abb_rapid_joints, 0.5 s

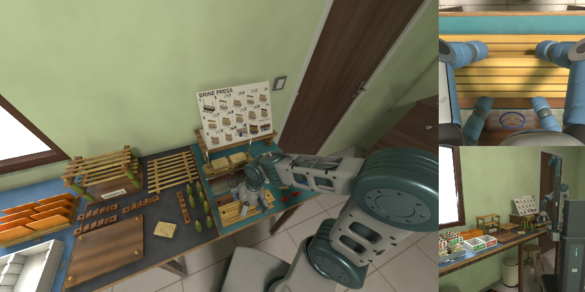R joints 18 -86 3 132 0 44 -23, 323 204 60, 0 0 -100, 0 100 0, 81, tips 0 -50 157, 50 0 157, 0 50 157, -50 0 158. Torso joints 594. Base. Head 25 45. Camera 14 197 706, 64 30 -71, 42 -91 0
MoveAbsJ [18.4,-86.1,3.5,132.4,0.0,43.9,-22.6], vmax, fine, tool0;
g_MoveTo 81.5;
Set_thumb [0.0,-50.3,157.1];
Set_index [50.4,0.0,157.3];
Set_middle [0.0,50.2,157.3];
Set_ring [-50.3,0.0,157.5];
Set_torso [594.3];
Set_base [0.0,0.0,0.0];
Set_head [25.1,44.9];

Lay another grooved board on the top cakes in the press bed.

MoveAbsJ [11.8,-74.5,0.4,108.3,-0.3,71.2,-27.9], vmax, fine, tool0;
g_MoveTo 66.8;
Set_thumb [0.0,-35.6,154.3];
Set_index [26.9,0.0,151.7];
Set_middle [0.0,26.8,151.6];
Set_ring [-26.9,0.0,151.7];
